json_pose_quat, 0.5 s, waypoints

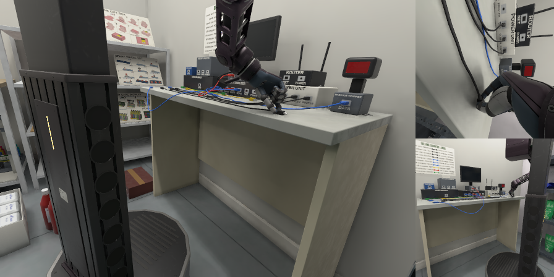R 211 -445 862, -22 -60 -77, 94 -34 0, 1, tips 13 30 104, 13 50 105, 6 36 61, -8 34 54, -18 33 49. Base. Camera -335 -569 939, 81 50 -31, 55 -84 6
{"arm": {"position": [0.211, -0.445, 0.862], "rotation": [0.195, 0.769, 0.542, -0.279], "gripper": 0.001, "thumb": [0.013, 0.030, 0.104], "index": [0.013, 0.050, 0.105], "middle": [0.006, 0.036, 0.061], "ring": [-0.008, 0.034, 0.054], "little": [-0.018, 0.033, 0.049]}, "base": [0.000, 0.000, 0.000]}

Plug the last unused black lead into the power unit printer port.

{"arm": {"position": [0.219, -0.442, 0.885], "rotation": [0.205, 0.750, 0.568, -0.270], "gripper": 0.000, "thumb": [0.014, 0.042, 0.101], "index": [0.015, 0.040, 0.102], "middle": [0.006, 0.036, 0.056], "ring": [-0.008, 0.034, 0.051], "little": [-0.017, 0.033, 0.045]}}
